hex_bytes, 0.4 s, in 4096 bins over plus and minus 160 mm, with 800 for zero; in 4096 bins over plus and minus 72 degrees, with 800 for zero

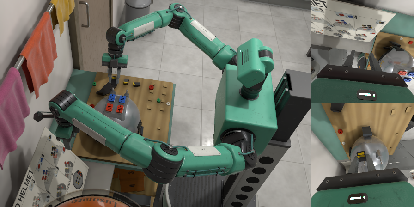R -86 1102 1078, -2 92 -38, 100 0 -5, 25. L -215 1037 690, 0 100 0, 11 0 99, 45. Base. Camera 1350, 7 75 65, 100 -10 0

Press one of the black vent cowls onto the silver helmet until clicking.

3F383A70181380583ADD07FF7FC80180080080096D800800800
